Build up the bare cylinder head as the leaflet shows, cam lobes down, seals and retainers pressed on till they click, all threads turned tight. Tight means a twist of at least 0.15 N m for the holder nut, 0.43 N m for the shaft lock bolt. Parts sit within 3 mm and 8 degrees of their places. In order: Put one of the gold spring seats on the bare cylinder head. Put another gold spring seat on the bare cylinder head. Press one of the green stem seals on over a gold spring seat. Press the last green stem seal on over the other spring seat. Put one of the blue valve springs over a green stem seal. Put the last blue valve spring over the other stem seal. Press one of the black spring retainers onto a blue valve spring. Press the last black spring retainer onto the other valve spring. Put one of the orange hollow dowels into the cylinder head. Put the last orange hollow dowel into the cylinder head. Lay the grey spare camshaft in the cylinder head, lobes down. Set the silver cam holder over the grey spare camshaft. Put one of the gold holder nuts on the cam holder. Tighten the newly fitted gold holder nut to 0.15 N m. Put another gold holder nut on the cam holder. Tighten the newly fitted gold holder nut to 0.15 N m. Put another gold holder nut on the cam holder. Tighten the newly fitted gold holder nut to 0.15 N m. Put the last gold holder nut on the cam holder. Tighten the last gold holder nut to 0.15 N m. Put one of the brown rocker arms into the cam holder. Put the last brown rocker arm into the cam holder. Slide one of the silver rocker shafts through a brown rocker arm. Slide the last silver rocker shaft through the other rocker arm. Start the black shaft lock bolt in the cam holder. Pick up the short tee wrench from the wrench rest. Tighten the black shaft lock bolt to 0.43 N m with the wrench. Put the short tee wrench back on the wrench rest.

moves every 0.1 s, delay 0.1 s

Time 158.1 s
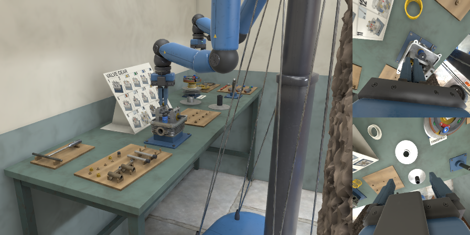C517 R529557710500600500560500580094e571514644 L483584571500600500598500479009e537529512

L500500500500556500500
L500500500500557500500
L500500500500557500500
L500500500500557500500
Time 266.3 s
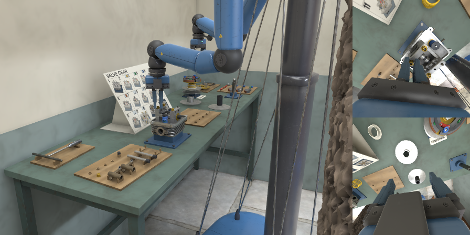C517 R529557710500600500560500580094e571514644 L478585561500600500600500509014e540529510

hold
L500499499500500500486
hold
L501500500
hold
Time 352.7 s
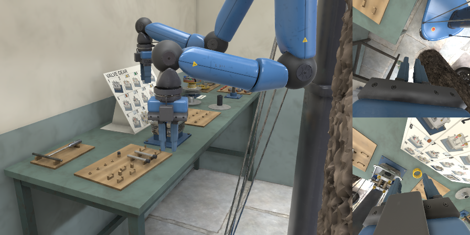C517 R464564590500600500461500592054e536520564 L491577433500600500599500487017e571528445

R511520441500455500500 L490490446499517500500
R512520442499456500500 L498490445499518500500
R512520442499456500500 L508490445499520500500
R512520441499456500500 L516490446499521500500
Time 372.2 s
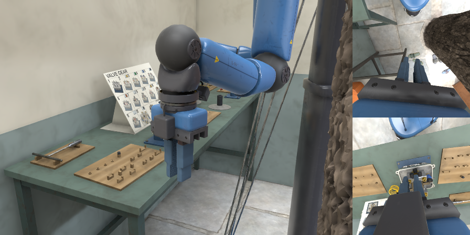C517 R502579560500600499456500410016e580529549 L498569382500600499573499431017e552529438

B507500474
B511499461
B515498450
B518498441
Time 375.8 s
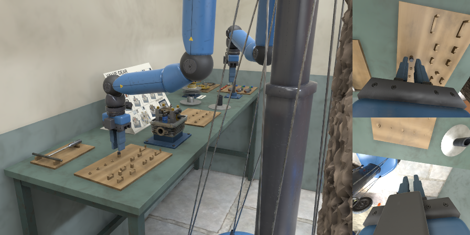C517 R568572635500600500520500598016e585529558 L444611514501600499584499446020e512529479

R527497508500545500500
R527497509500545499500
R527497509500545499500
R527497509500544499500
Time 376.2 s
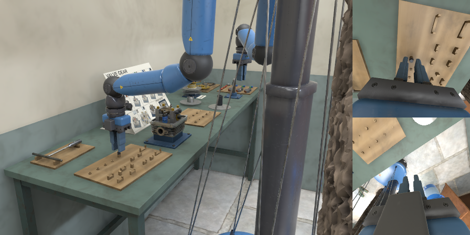C517 R580570639500600500578500562016e584529561 L444612514500600499584499446020e512529479

R527497509500543500500
R525497508500542500500
R520498506500533499500 L500500500
R513499504500522499500
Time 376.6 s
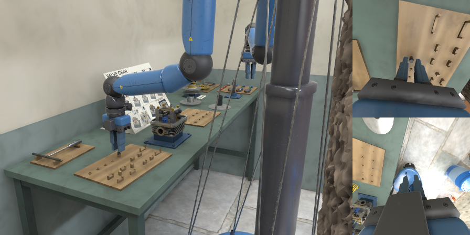C517 R591569642500600500600500503016e585529564 L444612514500600499584499446020e512529479

R507499502500512500500
hold
hold
hold
L500501500501498501500
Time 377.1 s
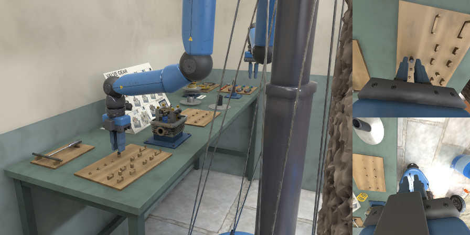C517 R594569643500600500599500487016e585529566 L444612514500600499584499446020e512529479

L501503500501496501500
L501504500500496500500
L500505500
hold
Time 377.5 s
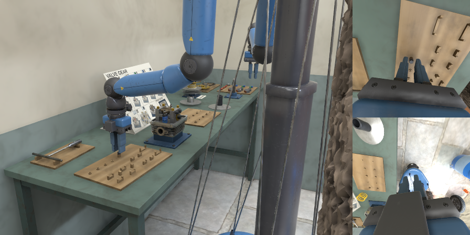C517 R594569643500600500599500487016e585529566 L444613514500600500587500450020e512529479

L500501500
hold
hold
L501500499500500500480
hold
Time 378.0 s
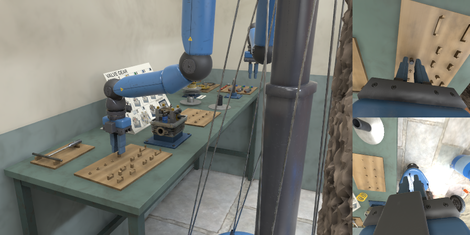C517 R594569643500600500599500487016e585529566 L444614514500600500587500451020e512529479

L500500500
hold
hold
hold
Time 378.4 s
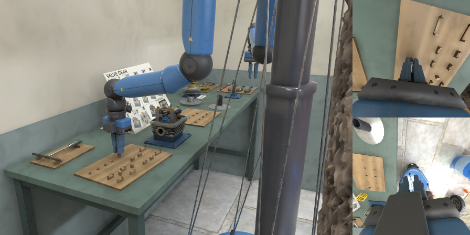C517 R594569643500600500599500487016e585529566 L444614514500600500587500451008e512529479

L500493500
L500481500
L502472502500499500500
L507468506500498500500
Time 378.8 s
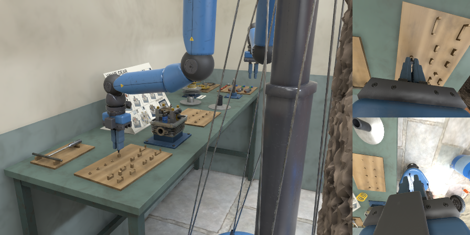C517 R594569643500600500599500487016e585529566 L444608514500600500587500451008e513529479

L515469513500496500500
L524471521500493499500
L532472527500491499500
L536470532500490500500
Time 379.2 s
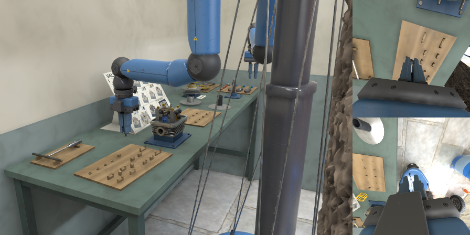C517 R594569643500600500599500487016e585529566 L452595521500600500591500458008e517529476

L538470534500489500500
L539470535500489499500
L541473536501489499500
L542478538501488499500
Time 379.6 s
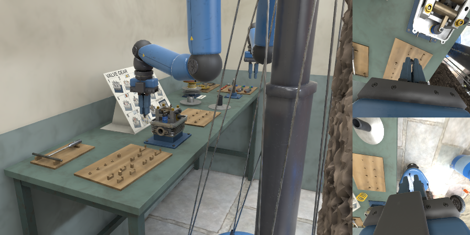C517 R594569643500600500599500487016e585529566 L469581536499600499596501473008e517529472

L543486539500487499500
L543493539500487499500
L539499535501489499500
L530502527501491499500
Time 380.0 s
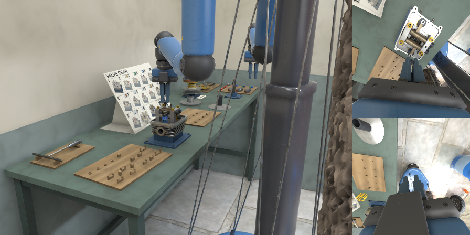C517 R594569643500600500599500487016e585529566 L488576552499600500600501492008e513529476

L520506518500494499500
L510511509
L504511503500499500500
L501506501
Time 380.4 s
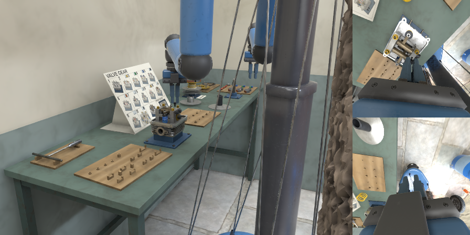C517 R594569643500600500599500487016e585529566 L496580559500600499600500499008e511529481

L500502501
hold
L500500500
hold
hold
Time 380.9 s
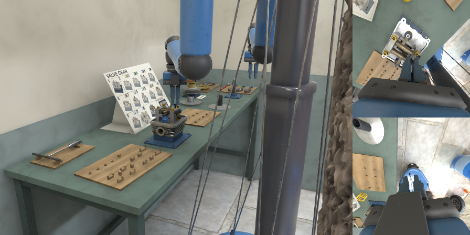C517 R594569643500600500599500487016e585529566 L496581559500600499600500499008e511529481

hold
L500502499
L500504499
L500504499
L500503500
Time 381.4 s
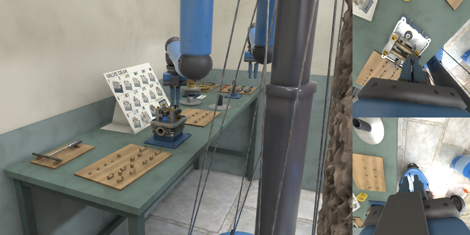C517 R594569643500600500599500487016e585529566 L496582559500600500600500499008e511529481

L500503500
L500504500501503500500
L500502500501523500500
L500502500500544500500
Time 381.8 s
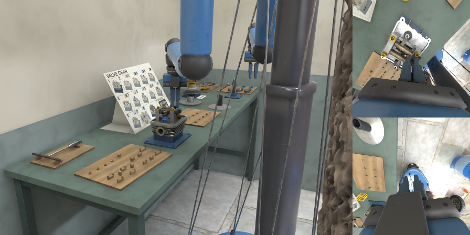C517 R594569643500600500599500487016e585529566 L496583559500600500600500493008e511529480

L500502500500553500500
L500502500500555500500
L500502500500555500500
L500502500500556500500
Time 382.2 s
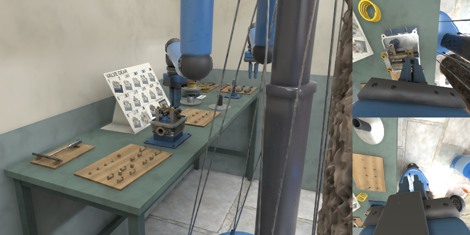C517 R594569643500600500599500487016e585529566 L496583559500600500565500424008e511529480

L500502500500556500500
L500502500500555500500
L500502500500555500500
L500502500500556500500
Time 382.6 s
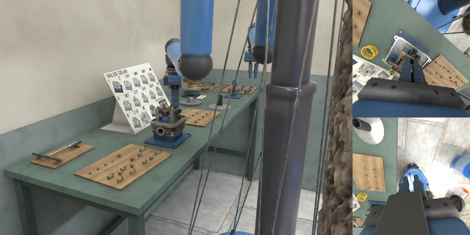C517 R594569643500600500599500487016e585529566 L496583559500600500488500401008e511529480

L500502500500556500500
L500502500500555500500
L500502500500555500500
L500502500500556501500
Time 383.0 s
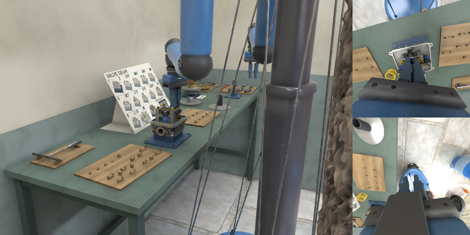C517 R594569643500600500599500487016e585529566 L496583559500600500418500443008e511529480

L500502500500555501500
L501502500500555500500
L501502500500556500500
L501502500500556500500
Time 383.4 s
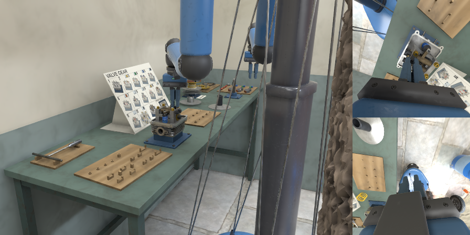C517 R594569643500600500599500487016e585529566 L496583559500600500405500533008e511529480

L500501500500555500500
L500501500500555500500
L500501500500555500500
L500501500500555500500
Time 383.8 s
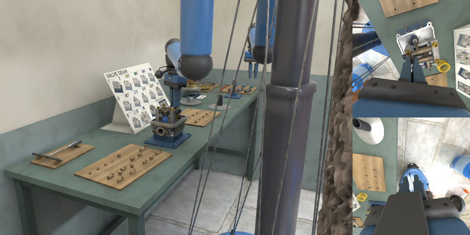C517 R594569643500600500599500487016e585529566 L496583559500600500451500587008e511529480

L500501500500556500500
L500501500500556500500
L500501500500555500500
L500501500500555500500
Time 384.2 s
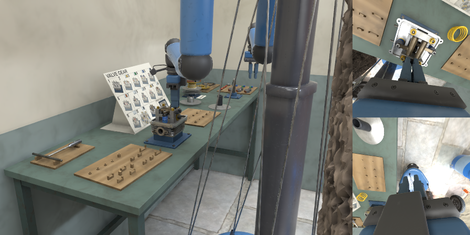C517 R594569643500600500599500487016e585529566 L496583559500600500532500595008e511529480

L500501500500555500500
L500501500500551500500
L500501500500532500500
L500501500500512500500
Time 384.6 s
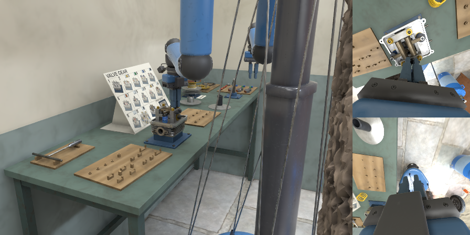C517 R594569643500600500599500487016e585529566 L496583559500600500589500547008e511529480

hold
hold
L500501500500500500510
L500501500500500500507
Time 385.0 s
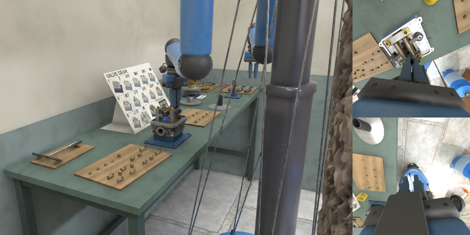C517 R594569643500600500599500487016e585529566 L496583559500600500591500542008e511529481

hold
hold
hold
hold
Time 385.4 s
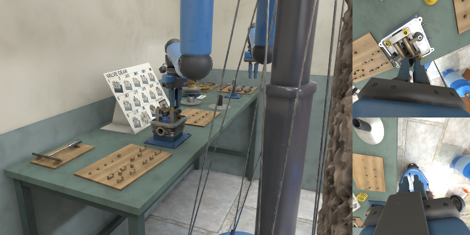C517 R594569643500600500599500487016e585529566 L496583559500600500591500542015e511529481

L500499499
L500495499
L500491500
hold
L500498500
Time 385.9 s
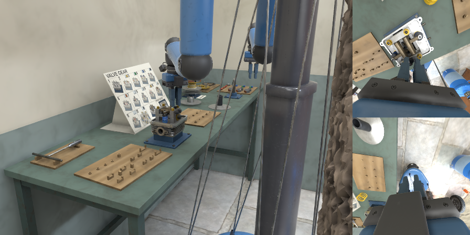C517 R594569643500600500599500487016e585529566 L496581559500600500591500542015e511529480

hold
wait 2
R500502500 L500499500
R500506500e500506500 Le500506501
R500511500e500512500 Le500512501
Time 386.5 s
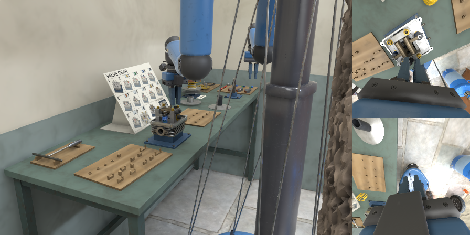C517 R594569643500600500599500487016e585529566 L496581559500600500591500542015e511529481

R500514500e500516500 L500499500e500516502
R500515500e500517500 Le499517503
R500516500e500518500 Le499518503
R500517500e500518500 Le499518504
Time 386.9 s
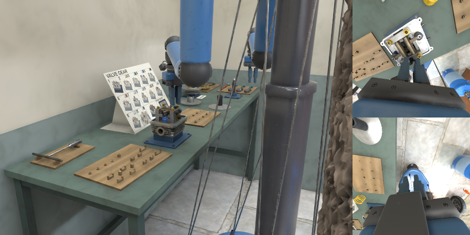C517 R594576643500600500599500487016e585535566 L496581559500600500591500542015e511536481

R500517500e500517500 Le499517504
R500515500e500516500 L501500500e499515504
R500512500e500513500 Le499513503
R500508500e500509500 L500501500
